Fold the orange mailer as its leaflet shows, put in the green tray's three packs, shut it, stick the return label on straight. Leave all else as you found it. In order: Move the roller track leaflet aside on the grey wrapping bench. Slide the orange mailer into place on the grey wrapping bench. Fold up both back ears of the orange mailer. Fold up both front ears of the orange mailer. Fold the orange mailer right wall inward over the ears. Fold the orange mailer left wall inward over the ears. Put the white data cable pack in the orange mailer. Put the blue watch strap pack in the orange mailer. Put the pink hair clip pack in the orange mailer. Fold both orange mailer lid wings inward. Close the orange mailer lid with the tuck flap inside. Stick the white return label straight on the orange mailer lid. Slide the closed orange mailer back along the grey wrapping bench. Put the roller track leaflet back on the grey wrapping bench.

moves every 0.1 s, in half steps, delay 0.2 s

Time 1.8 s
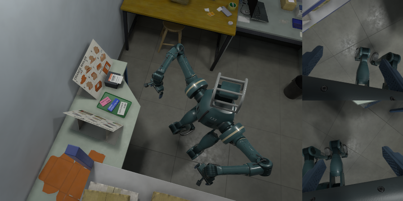C563 R529856445499600500447500585110e566810509 L603864295499600500447499585110e678804300

hold
B498498499
B495493495
B489486489
B484479484
B480473481
B477469479
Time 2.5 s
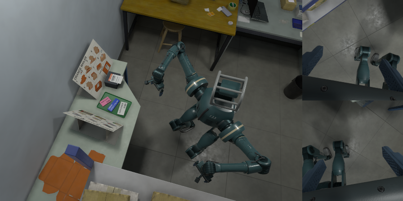C563 R530856452499600500449500586110e568810514 L601864301499600501449499586110e677804303

B475467477
B474467476
B476470477
B479473480
B483477483
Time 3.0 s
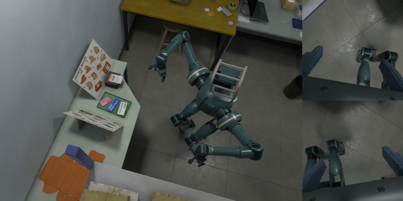C563 R536856484499600500456500590110e579810541 L593864327500600500456499590110e670804322

B487482487
B492489492
hold
hold
hold
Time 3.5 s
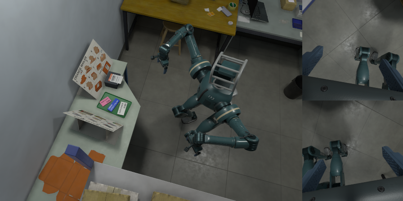C563 R541856501499600500461500592110e587810559 L590864342499600500461500592110e666804335

hold
hold
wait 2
R500498500 L500498500
R500490500e500490500 L500490500e500490500
R500480500e500480500 L500480500e500478500
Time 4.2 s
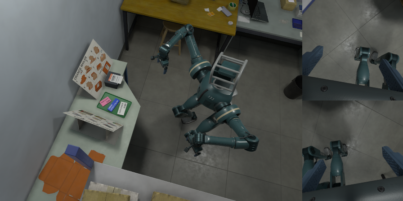C563 R540856501499600500461500592110e587810559 L590864341499600500461499592110e666804335

R500470500e500470500 L500470500e500468500
R500462500e500462500 L500462500e500462500
R500454500e502456499 L500454500e500458500
R500448500e501454497 L500448500e501456502
R500452500e502458499 L500452500e501458502
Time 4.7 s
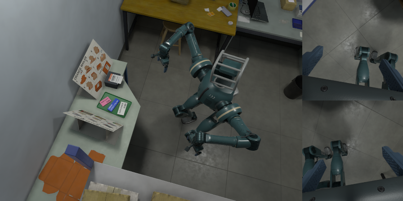C563 R540850501499600500461500592110e587804559 L590858341499600500461499592110e666798335

R500458500e500460500 L500458500e500460500
R500462500e500460500 L500462500e500460500
R500464500e500460500 L500464500e500460500
R500462500e500460500 L500462500e500460500
R500460500e498460501 L500462500e500460500
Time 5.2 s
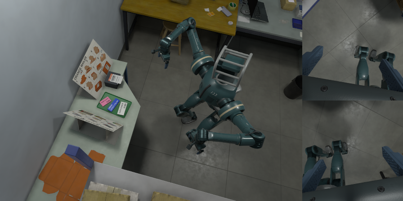C563 R540836501499600500461500592110e588790558 L590844341499600500461499592110e666784335

R500458500e500460500 L500460500e500460500
R500462500e500460500 L500460500e500460500
R500460500e500460500 L500458500e500460500
R500460500e500460500 L500460500e500460500
R500460500e500460500 L500460500e500460500
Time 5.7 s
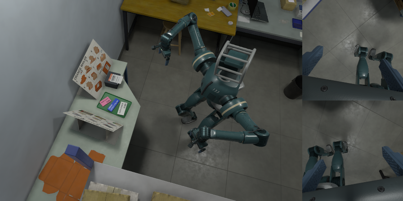C563 R540825501499600500461500592110e588779558 L590833341499600500461499592110e666773335

R500462500e500460500 L500462500e500460500
R500460500e500460500 L500460500e500460500
R500460500e500460500 L500460500e500460500
R500458500e500460500 L500458500e500460500
R500462500e498462501 L500462500e500460500
